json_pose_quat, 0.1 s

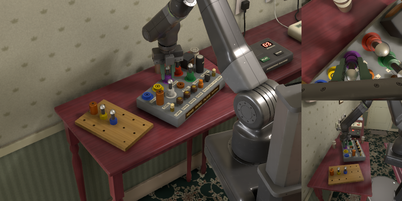R 547 131 873, 1 0 -100, -9 -100 0, 26. Camera -954 607 2025, 75 -20 -63, -28 -96 -3
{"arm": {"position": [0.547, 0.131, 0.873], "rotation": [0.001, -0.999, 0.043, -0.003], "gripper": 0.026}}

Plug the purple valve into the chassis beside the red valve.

{"arm": {"position": [0.546, 0.131, 0.860], "rotation": [0.000, -0.999, 0.044, -0.002], "gripper": 0.018}}
